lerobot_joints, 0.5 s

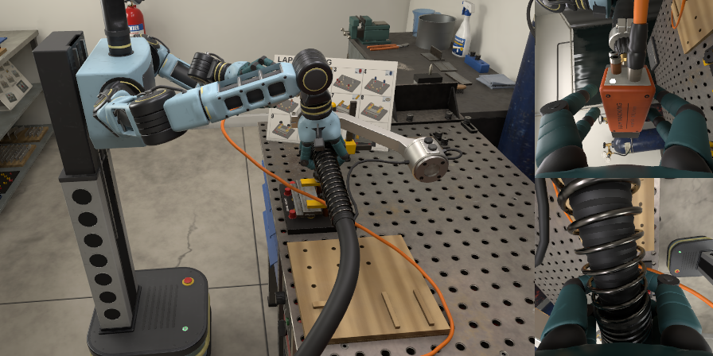R joints 128 61 -115 63 -73 96 10, 536 -482 267, 18 10 -98, -97 17 -16, 0, tips 18 -9 125, 19 2 125, -19 7 126, -19 -4 124. L joints 59 -9 -64 111 -8 -75 43, 460 -213 345, 82 -58 -5, 3 14 -99, 66, tips 19 40 131, 19 -42 131, -19 -42 131, -19 42 131. Torso joints 674. Base. Camera 338 -1333 777, 8 85 -53, 100 -10 -1
{"right_j1.pos": 128.4, "right_j2.pos": 61.4, "right_j3.pos": -114.8, "right_j4.pos": 63.0, "right_j5.pos": -73.3, "right_j6.pos": 95.8, "right_j7.pos": 9.7, "right_grip.pos": 0, "right_thumb_x.pos": 18.3, "right_thumb_y.pos": -8.9, "right_thumb_z.pos": 125.2, "right_index_x.pos": 18.6, "right_index_y.pos": 2.1, "right_index_z.pos": 124.7, "right_middle_x.pos": -18.6, "right_middle_y.pos": 7.2, "right_middle_z.pos": 126.4, "right_ring_x.pos": -18.6, "right_ring_y.pos": -4.5, "right_ring_z.pos": 124.4, "left_j1.pos": 59.2, "left_j2.pos": -8.5, "left_j3.pos": -63.5, "left_j4.pos": 110.5, "left_j5.pos": -8.0, "left_j6.pos": -74.6, "left_j7.pos": 42.9, "left_grip.pos": 59, "left_thumb_x.pos": 18.6, "left_thumb_y.pos": 39.9, "left_thumb_z.pos": 130.8, "left_index_x.pos": 18.6, "left_index_y.pos": -42.4, "left_index_z.pos": 131.1, "left_middle_x.pos": -18.6, "left_middle_y.pos": -42.4, "left_middle_z.pos": 131.1, "left_ring_x.pos": -18.6, "left_ring_y.pos": 42.1, "left_ring_z.pos": 131.1, "t1.pos": 674.2, "forward.pos": 0.0, "left.pos": 0.0, "turn_left.pos": 0.0}

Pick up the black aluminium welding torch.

{"right_j1.pos": 129.5, "right_j2.pos": 61.0, "right_j3.pos": -114.5, "right_j4.pos": 62.6, "right_j5.pos": -73.2, "right_j6.pos": 97.6, "right_j7.pos": 11.2, "right_grip.pos": 0, "right_thumb_x.pos": 18.5, "right_thumb_y.pos": 1.9, "right_thumb_z.pos": 120.4, "right_index_x.pos": 18.6, "right_index_y.pos": -16.7, "right_index_z.pos": 110.7, "right_middle_x.pos": -18.6, "right_middle_y.pos": -15.3, "right_middle_z.pos": 111.5, "right_ring_x.pos": -18.6, "right_ring_y.pos": 10.8, "right_ring_z.pos": 113.9, "left_j1.pos": 59.0, "left_j2.pos": -8.2, "left_j3.pos": -63.6, "left_j4.pos": 111.4, "left_j5.pos": -8.1, "left_j6.pos": -75.0, "left_j7.pos": 43.0, "left_grip.pos": 43, "left_thumb_x.pos": 18.6, "left_thumb_y.pos": 30.3, "left_thumb_z.pos": 130.9, "left_index_x.pos": 18.6, "left_index_y.pos": -33.2, "left_index_z.pos": 131.1, "left_middle_x.pos": -18.6, "left_middle_y.pos": -33.2, "left_middle_z.pos": 131.1, "left_ring_x.pos": -18.6, "left_ring_y.pos": 32.9, "left_ring_z.pos": 131.1, "t1.pos": 675.3, "forward.pos": 0.0, "left.pos": 0.0, "turn_left.pos": 0.0}
